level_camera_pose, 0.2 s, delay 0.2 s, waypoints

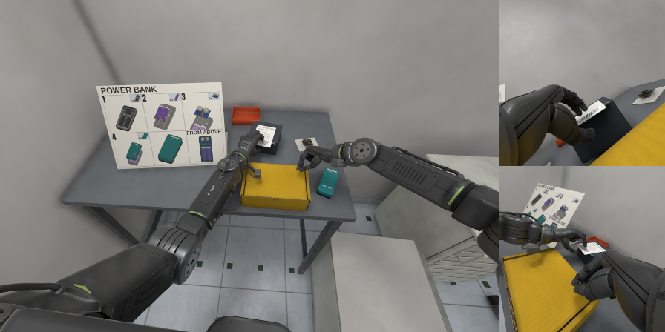R 166 536 433, -46 88 -11, -42 -11 90, 0, tips 13 36 104, 20 42 105, 5 42 105, -8 35 51, -18 34 46. L 36 574 579, 39 69 61, -19 71 -68, 31, tips 13 -18 104, 20 -61 105, 5 -61 105, -8 -34 55, -18 -33 50. Base. Head 7 50. Camera 1501, 0 77 64, 100 0 0
R541634358454588489458489590000t500500500i500500500m500500500r500500500l500500500 L509644395539569561481571432031t500500500i500500500m500500500r500500500l500500500 B500500500 E500500

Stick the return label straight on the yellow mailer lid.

R541634358454588488459490590000t501504499i499497499m500498499r500499500 L510644396538569561481571432031l501500500 B500500499
